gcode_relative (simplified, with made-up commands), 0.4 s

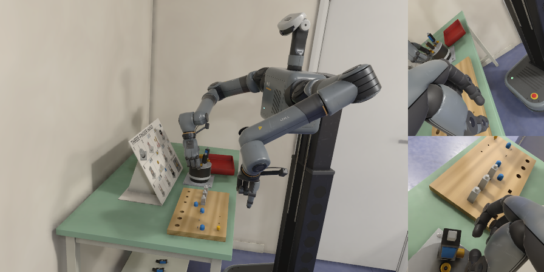R 417 -92 102, -27 -27 -92, 14 94 -31, 8, tips 18 29 108, 25 63 109, 6 44 75, -13 40 67. L 325 380 171, -1 0 -100, 17 99 0, 6, tips 17 -30 124, 25 -62 125, 6 -44 75, -13 -40 67. Base. Camera 692 1313 679, -20 -94 -29, -98 18 8

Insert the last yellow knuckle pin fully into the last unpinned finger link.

T1 G91 G1 X5.4 Y1.1 Z30.2 A0.0 B0.0 C0.0 S6.6
T1 M100 (thumb) 0.2 1.0 -0.2
T2 G91 G1 X0.0 Y0.0 Z0.0 A0.0 B0.0 C0.0 S5.9
